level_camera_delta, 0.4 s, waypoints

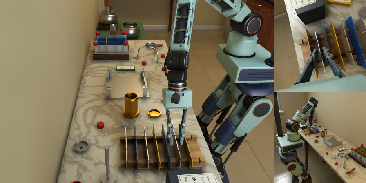R 149 645 720, 2 94 -35, -100 0 -6, 22. Base. Camera 704, 1 53 85, 100 -1 0

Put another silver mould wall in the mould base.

R500504500500500500500 B500500500
